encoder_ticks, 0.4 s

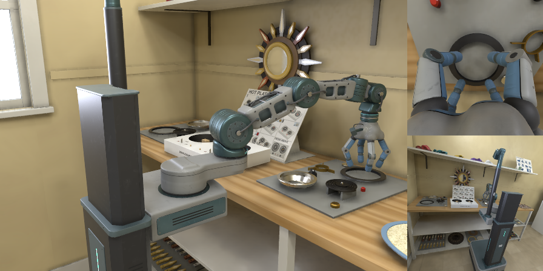R joints 8 9 60 41 0 80 -64, 732 -182 62, 0 0 -100, 69 73 0, 78, tips 0 -49 157, 48 0 158, 0 48 157, -48 0 157. Torso joints 588. Base. Camera -484 -888 505, 56 79 -25, 82 -58 -2
2140,2154,2728,2513,2049,2954,1320,78,0,-49,157,48,0,158,0,48,157,-48,0,157,588,0,0,2048

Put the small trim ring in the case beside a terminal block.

2106,2192,2761,2528,2048,2904,1318,79,0,-49,157,48,0,157,0,48,157,-48,0,157,588,0,0,2048
